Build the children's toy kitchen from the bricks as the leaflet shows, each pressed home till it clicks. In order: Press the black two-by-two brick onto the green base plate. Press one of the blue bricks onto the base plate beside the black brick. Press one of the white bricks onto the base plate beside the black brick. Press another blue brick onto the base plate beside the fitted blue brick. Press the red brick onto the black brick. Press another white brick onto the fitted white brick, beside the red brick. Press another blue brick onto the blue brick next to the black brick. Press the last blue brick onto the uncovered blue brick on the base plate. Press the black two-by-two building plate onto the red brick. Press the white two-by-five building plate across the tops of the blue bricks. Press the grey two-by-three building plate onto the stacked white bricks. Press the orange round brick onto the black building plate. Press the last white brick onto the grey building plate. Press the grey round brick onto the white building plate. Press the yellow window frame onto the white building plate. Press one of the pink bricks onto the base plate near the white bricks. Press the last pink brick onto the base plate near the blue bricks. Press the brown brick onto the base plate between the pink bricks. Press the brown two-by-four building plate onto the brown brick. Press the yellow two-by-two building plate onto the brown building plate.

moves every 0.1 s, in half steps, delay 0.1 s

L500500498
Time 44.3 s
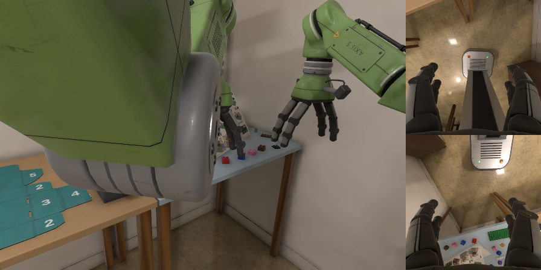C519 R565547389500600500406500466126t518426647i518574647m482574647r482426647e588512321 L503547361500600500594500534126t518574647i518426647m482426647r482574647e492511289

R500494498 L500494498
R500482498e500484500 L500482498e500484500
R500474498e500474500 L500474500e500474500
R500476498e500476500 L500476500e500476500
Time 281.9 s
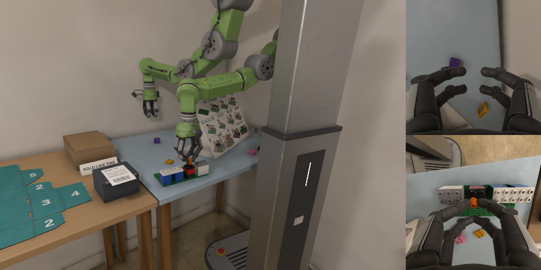C519 R489597460500600500416500446009t518488646i518513646m482505645r482495645e557513491 L434585557501600499458501591023t519519630i518480630m482481631r482519631e490520504

hold
R502504498
R502508498t500519490i499474487
R502510500
R502508500
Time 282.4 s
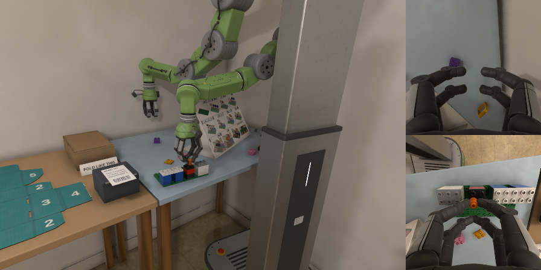C519 R489598460500600499416500446009t518488645i518513646m482505645r482495645e556512491 L434585557501600499458501591023t519519630i518480630m482481631r482519631e490520504

R504508501
hold
R504508501502500500500
hold
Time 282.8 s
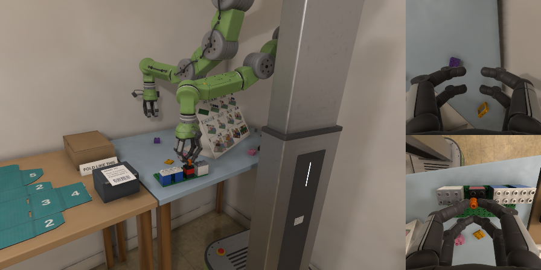C519 R489599460500600499416500446009t518488645i518513645m482505645r482495645e555512491 L435585557501600499458501591023t519519630i518480630m482481631r482519631e490520504

hold
R504504501t500515493i499480491m500480489r500520489
R502500498t500505498i500493498m500493497r500507497
Rt500499500i500501500m500501500r500499500
Rt500499500m500501500r500499500
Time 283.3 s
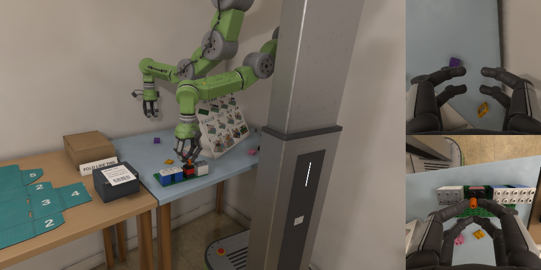C519 R489598459500600499416500446010t518487646i518513646m482505646r482494646e555512491 L434585557501600499458501591023t519519630i518480630m482481631r482519631e490520504

Rt500499500i500502500m500501500r500499500
Rt500499499i500502500m500502499r500498499
Rt500497500i500504501m500503500r500497500
Rt500497500i500505501m500503500r500497500
Ri500505501
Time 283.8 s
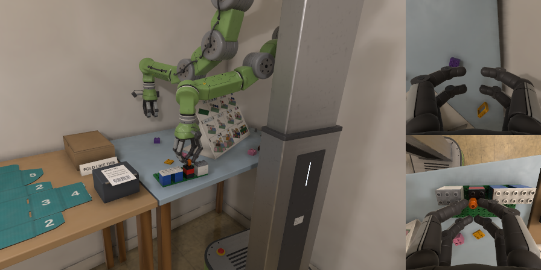C519 R489599459500600500416500446016t518483645i518515645m482509646r482490646e555512490 L434585557501600499458501591023t519519630i518480630m482481631r482519631e490520504

Rt500497500i500508501m500509500r500491500
Rt500499501i500510502m500509501r500491501
Ri500510502m500508501
Rt500500501i500509502
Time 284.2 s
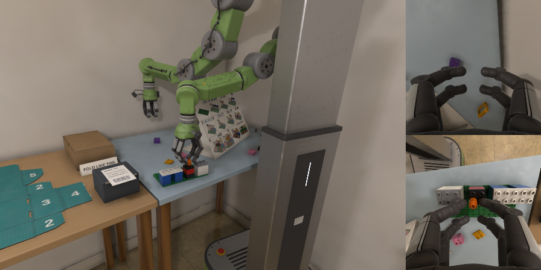C519 R489599459500600500416500446024t518481646i518520645m482517647r482482646e555512490 L434585557501600499458501591023t519519630i518480630m482481631r482519631e490520504

Ri500508502m500502500r500498500
Ri500500501
Ri500494500m500501500
hold
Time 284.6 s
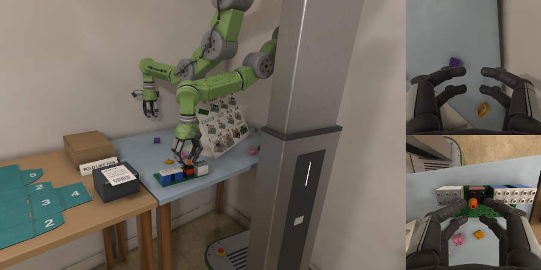C519 R489599459500600500416500446028t518480647i518525647m482519647r482480646e555512490 L434585557501600499458501591023t519519630i518480630m482481631r482519631e490520504

R504496501
R504490501i500497499
R504480501i500497499
R510462501i500499500
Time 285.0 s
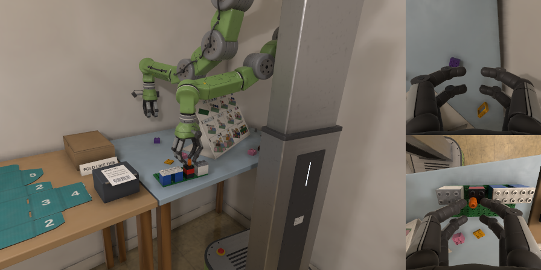C519 R489597460500600500416500446024t518480647i518520646m482519647r482480646e556513491 L434585557501600499458501591023t519519630i518480630m482481631r482519631e490520504

R521448505
R550452516
R579464528t500497500i500502500m500503500r500497500
R598482535t500492500i500508500m500508500r500492500
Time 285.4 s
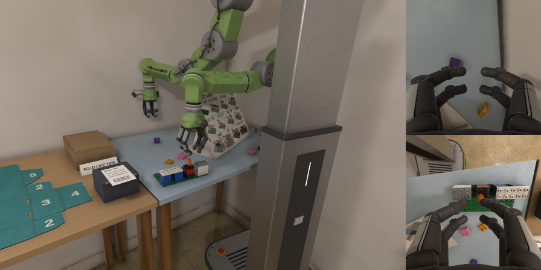C519 R496588462499600500416499446024t518480647i518520647m482520647r482480646e564519494 L434585557501600499458501591023t519519630i518480630m482481631r482519631e490520504

R603494540t500491500i500509500m500509500r500491500
R604502546502502498500
R597504553502504498500
R587506566500506498500
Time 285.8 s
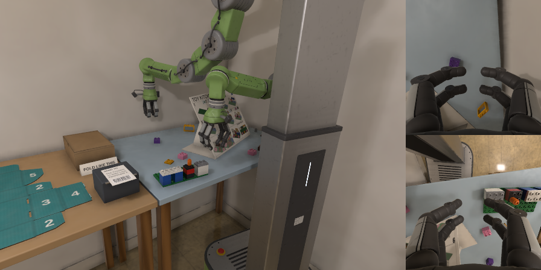C519 R519587473499600500415499448041t518471647i518529647m482528647r482471646e589533506 L435585557501600499458501591023t519519630i518480630m482481631r482519631e490520504

R579508579500510498500
R576510584500512498500
R572510586502512498500
R568510589502512498500
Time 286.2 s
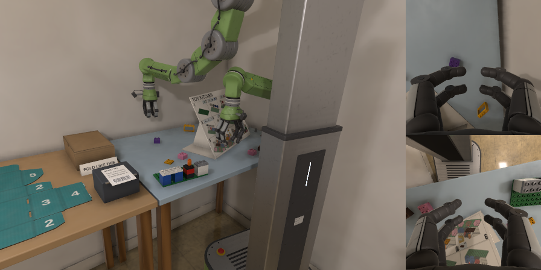C519 R535588491499600499411499454042t518471647i518529647m482529647r482471646e608536516 L434585557501600499458501591023t519519630i518480630m482481631r482519631e490520504

R565508591502512498500
R563508592502512498500
R563510592502512498500
R565510591502512500500
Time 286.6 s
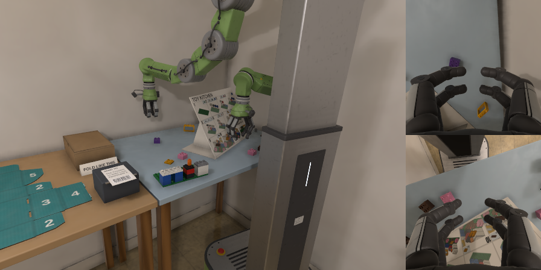C519 R548590511500600499407500463042t518471647i518529647m482529647r482471646e625535518 L434585557501600499458501591023t519519630i518480630m482481631r482519631e490520504

R570510589502512500500
R572508588502512498500
R572508588502512498500
R566508589502512500500
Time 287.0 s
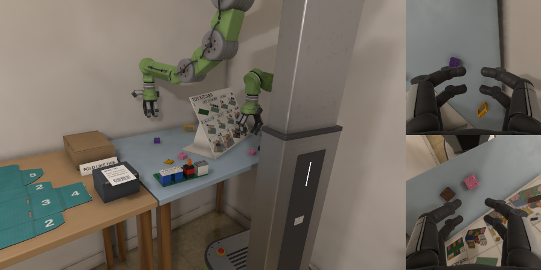C519 R561591528500600499405499470042t518471647i518529647m482529647r482471646e635533513 L435585557501600499458501591023t519519630i518480630m482481631r482519631e490520504

R561510590502512500500
R559510594502512498500
R554508599504512499500
R549508602504512499500
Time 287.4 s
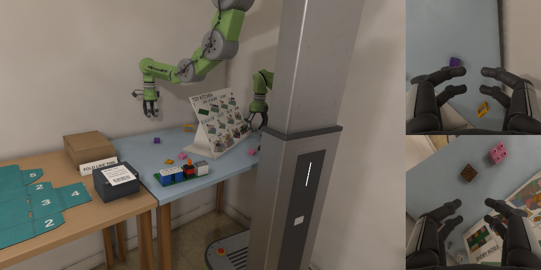C519 R574593548499600498402499478042t518471647i518529647m482529647r482471646e635531500 L435585557501600499458501591023t519519630i518480630m482481631r482519631e490520504

R547508602502512498500
R539508605502512498500
R530508610502512498500
R520508612502512498500
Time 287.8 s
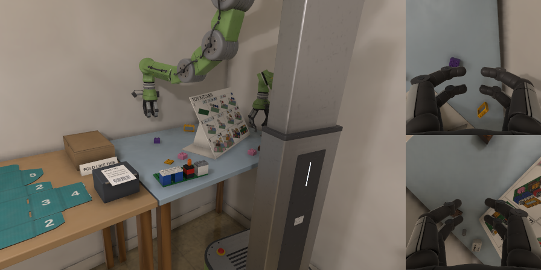C519 R582595570499600499401499487042t518471647i518529647m482529647r482471646e622534501 L434585557501600499458501591023t519519630i518480630m482481631r482519631e490520504

R510508611502512498500
R496506611502512498500
R482506607502512498500
R471506597502512498500
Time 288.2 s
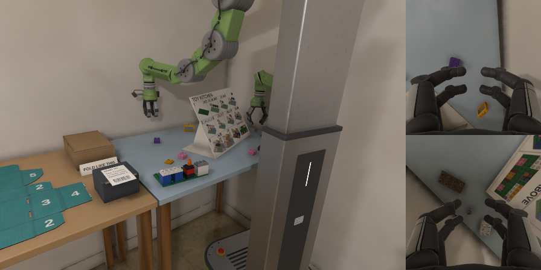C519 R582597597500600499400500497042t518471647i518529647m482529647r482471646e609536525 L434585557501600499458501591023t519519630i518480630m482481631r482519631e490520504

R467506584502510500500
R467506570502508500500
R474510553502506500500
R483510534502504500500
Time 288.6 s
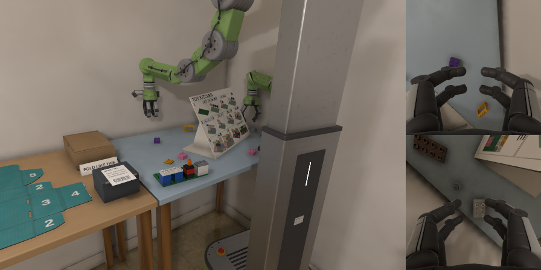C519 R575599613500600499400500504042t518471647i518529647m482529647r482471646e603533541 L434585557501600499458501591023t519519630i518480630m482481631r482519631e491520504

R491508521502504500500
R497504510
R499502504
hold
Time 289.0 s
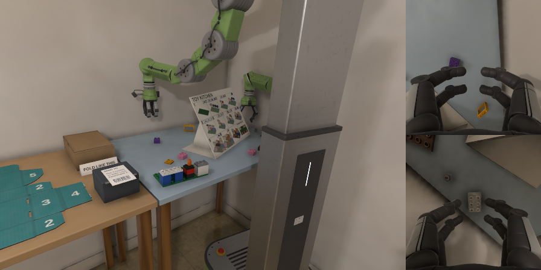C519 R573601616501600500400501506042t518471647i518529647m482529647r482471646e601532544 L435585557501600499458501591023t519519630i518480630m482481631r482519631e491520504

hold
hold
hold
R500498498
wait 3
R501504496
R499510496
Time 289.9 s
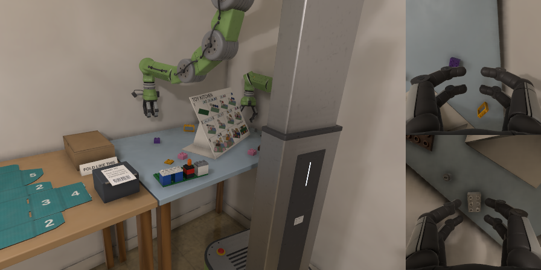C519 R573601616500600500400500505042t518471647i518529647m482529647r482471646e601532544 L434585557501600499458501591023t519519630i518480630m482481631r482519631e490520504

R496520497500498502500
R496528499
R498530498
R500526498
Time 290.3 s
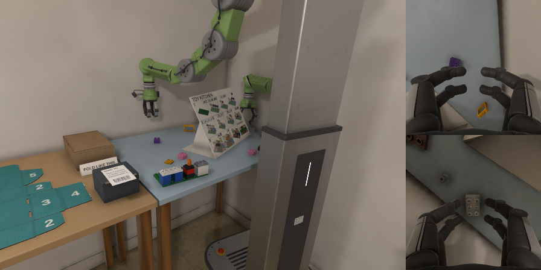C519 R572606616500600500400500505042t518471647i518529647m482529647r482471646e601532545 L434585557501600499458501591023t519519630i518480630m482481631r482519631e490520504

R502520498
R502512500t500503500i500497500m500497500r500502500
R502506498t500505500i500494500m500495500r500505500
R500504498t500505500m500495500
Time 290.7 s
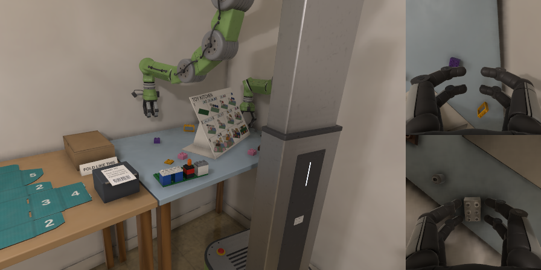C519 R572610616500600500400500505039t518473647i518528647m482528647r482472646e601532545 L434585557501600499458501591023t519519630i518480630m482481631r482519631e490520504

Rt500505500i500494500m500495500r500505500
Rt500505500i500494500m500495500r500505500
R502498498t500505500i500494500m500495500r500505500
Rt501500500i500499500m500498500r500500501
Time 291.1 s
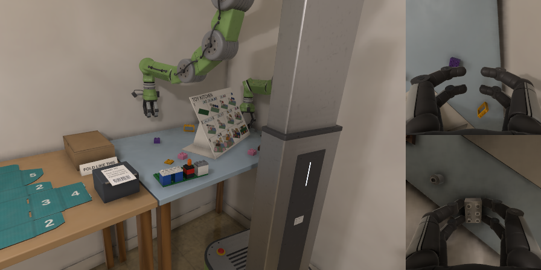C519 R572610615500600500400500505028t518478647i518523648m482522647r482477647e601532545 L434585557501600499458501591023t519519630i518480630m482481631r482519631e490520504

Rt500511496i500483494m500484495r500515495
Rt500522490i500468484m500469485r500530486
Rt500530485i500458476m500460477r500541477
hold
R502492498i500460478m500462479
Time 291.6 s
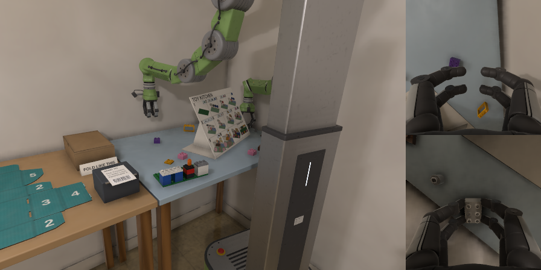C519 R572610615500600500400500505025t518480646i518520646m482520646r482479646e601532545 L434585557501600499458501591023t519519630i518480630m482481631r482519631e490520504

R502486498r500539479
R500478498
R500470498
R502466500
